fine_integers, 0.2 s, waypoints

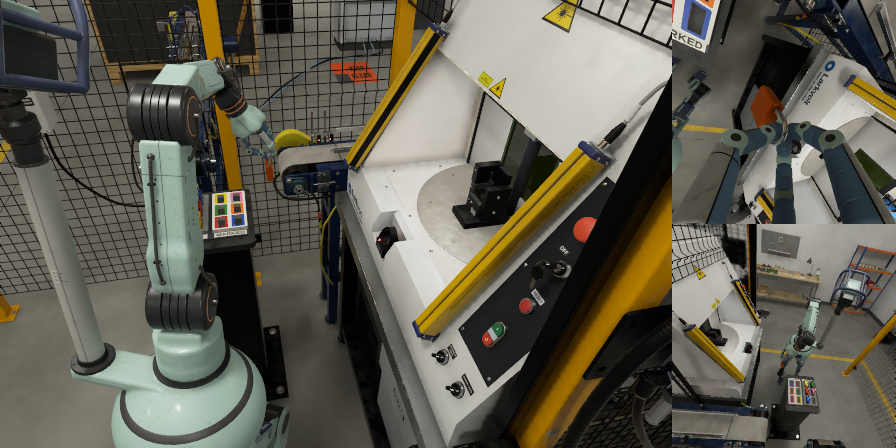R 456 -32 281, 19 -43 -88, 35 -81 47, 1, tips 0 -10 146, 7 5 145, -7 4 145. Base. Camera -564 -414 929, 75 14 -64, 20 -98 2
45550,-3203,28106,26044,5396,1382,142,0,-974,14618,720,453,14498,-678,401,14510,0,0,0

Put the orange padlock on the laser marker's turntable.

44875,-8226,29318,25851,5371,1371,13,0,-714,14541,662,362,14528,-608,312,14515,-7,15,0
